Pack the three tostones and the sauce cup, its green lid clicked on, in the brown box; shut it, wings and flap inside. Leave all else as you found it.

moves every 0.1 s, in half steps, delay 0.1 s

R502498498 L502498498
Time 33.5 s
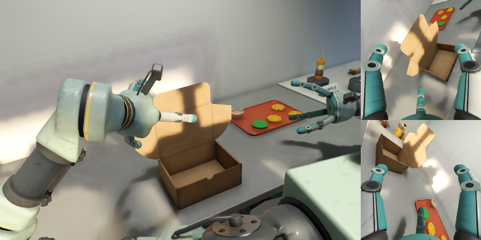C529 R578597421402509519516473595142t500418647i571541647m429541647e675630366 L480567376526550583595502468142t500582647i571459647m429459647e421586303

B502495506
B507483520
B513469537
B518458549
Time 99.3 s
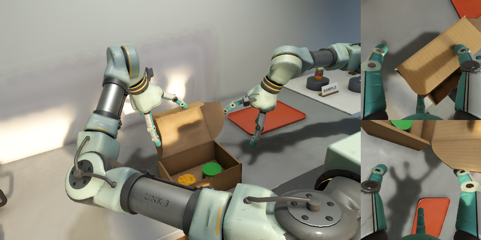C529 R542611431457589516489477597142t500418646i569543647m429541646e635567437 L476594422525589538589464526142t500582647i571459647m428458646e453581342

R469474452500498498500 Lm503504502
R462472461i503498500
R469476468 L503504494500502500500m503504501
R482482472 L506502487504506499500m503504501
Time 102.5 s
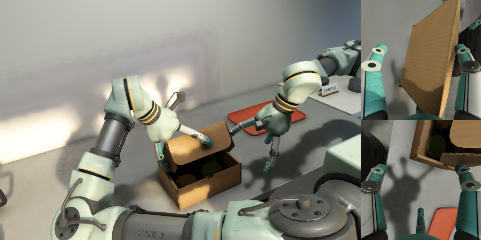C529 R543615406459590512481479596142t500418646i573541646m429541646e626566436 L492605400546584530585470456142t500582647i571459647m429459647e448594327

R454450547500480500500
R448468517500484500500
R458492490500490500500 L502498498500498502500
R476506475502494500500 L501498494501496508500
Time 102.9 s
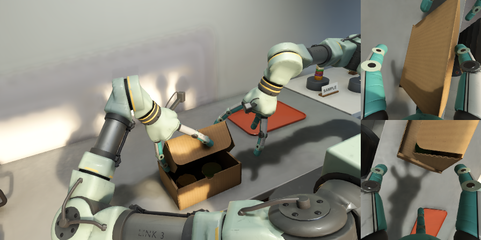C529 R536608413459591507470479593142t500418646i571541646m429541646e625562436 L492605400545584530585470456142t500582647i571459647m429459647e448595327

R496514470 L502500488500490516500
R507514475500498502500 L505500481501486524500m500501500
R511514478 L507502475502480530500
R511514480 L506508473502478532500
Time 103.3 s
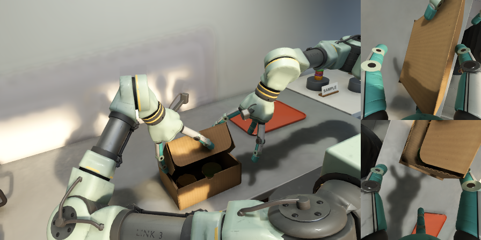C529 R534610409458591506468479592142t500418646i571542646m429541646e621562435 L492605398535588533590479462142t500582646i571459647m430459647e448593326

R511518478i499498501 L508518471506478529500t500499500
R511520478 L508528471507482523500
R511524478 L508536473508486517500m499499500
R511522480 L507536479510492513500e501528482
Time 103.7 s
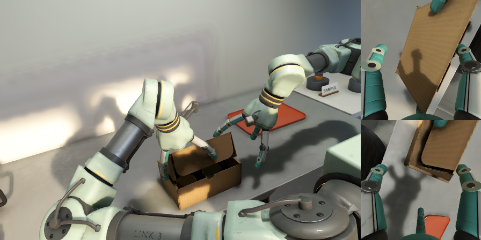C529 R535613405458591506468479593142t500418646i572542646m429541646e621565436 L492609393516591539596495473142t500582646i571459647m430460647e446591323

R510520484i499497501 L506530487509496509500t500498501
R507514489 L505520493
L503510495
Lt500497501
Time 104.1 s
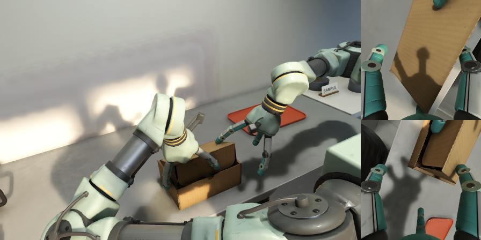C529 R537617403458591506469479593142t500418646i572542646m429541646e621567436 L493615391510589544597501475142t500583646i571459647m428459647e446595320

R504498497i498496502
Lt500497502
hold
Lt500497501
R504500497 L505496495t500497501
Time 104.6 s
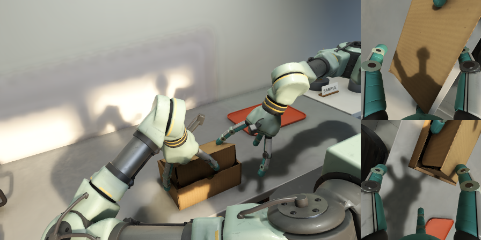C529 R537617403458590506468479593142t500418646i571542647m429541646e621567436 L493615391510589544597501475142t500582647i571459647m428459647e446595319

R504506497i498496501 L506492487
R505514493 L507484475
R507520491 L500472468t500499500
R507524489i497496502 L487462463
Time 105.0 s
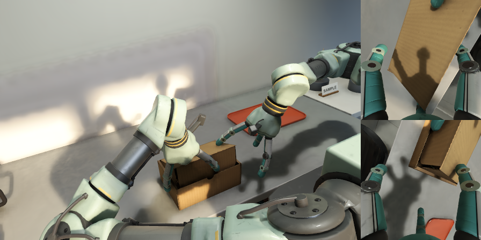C529 R537618402458590506469479593142t500418646i572541646m429541646e621568436 L493614389510589544597501475142t500580648i571459647m428459647e446595318

R507526491 L472454461t500502499
R505528493 L456448462
R505526493i497497501 L444448461
R503522495 L436452462
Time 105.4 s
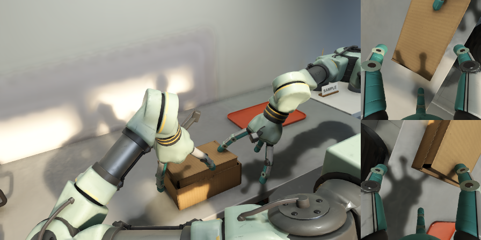C529 R538623401458590506468479593142t500418646i572540647m429541646e621571436 L489607383510589544597501475142t500581647i571459647m428459647e444590311

R503518495i497498501 L437460466
R504514497 L448468475
R504510497 L465478483
R504504499 L484488490
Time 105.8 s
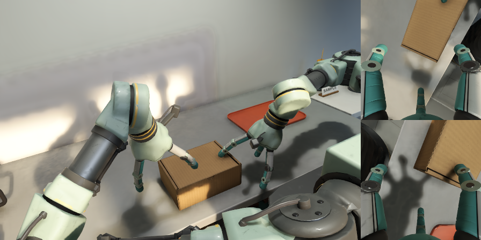C529 R538627400458590506468479593142t500418646i571541646m429541646e620573436 L478600377510589544597501475142t500581647i571459647m428459647e443585300

Ri496497502
R502500500500502498500
hold
hold
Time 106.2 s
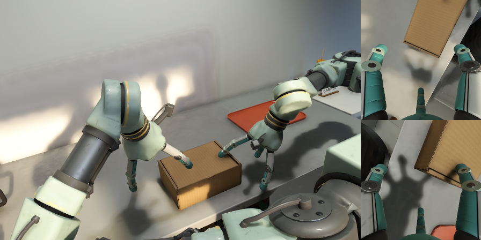C529 R538627400457590506469479593142t500418646i572541646m429541646e621574436 L475599376510589544597501475142t500581647i571459647m428459647e443584297

Ri494497502
R504498499
R504490499
R512474500i494498503e508488501
R529450502e520474499
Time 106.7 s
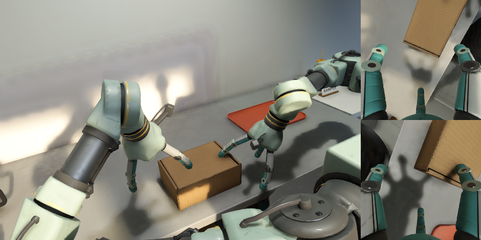C529 R538627400458590506469479593142t500418646i571541646m429541646e621573436 L475599376510589544597501475142t500581647i571459647m428459647e443584297

R547428506i499500501
R566414507i503501499
R572416506i504502498
R565428505
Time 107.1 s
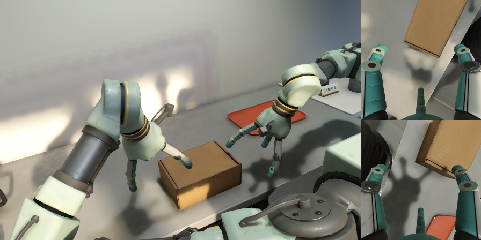C529 R545616401458591506469479593142t500418646i568539648m429541646e627567437 L475599376510589544597501475142t500581647i571459647m428459647e443584297

R547448502
R524472501
hold
hold
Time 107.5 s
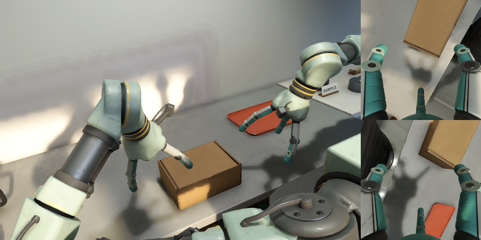C529 R553606402458590507469479593142t500418646i571541647m429541646e637560436 L476599376510589544597501475142t500581647i571459647m428459647e443584297

hold
hold
hold
hold
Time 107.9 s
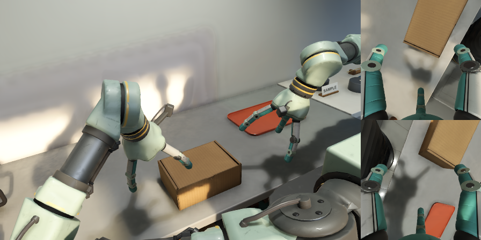C529 R553606402458591506469479593142t500418646i571541647m429541646e637560436 L475599376510589544597501475142t500581647i571459647m428459647e443584297

hold
hold
hold
hold
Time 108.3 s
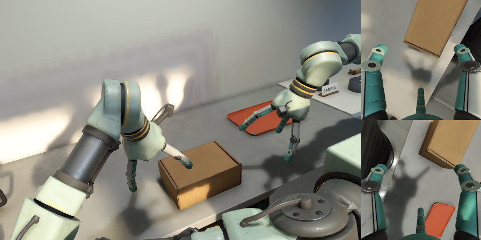C529 R553606402458591506469479593142t500418646i571541647m429541646e637560436 L475599376510589544597501475142t500581647i571459647m428459647e443584297

done
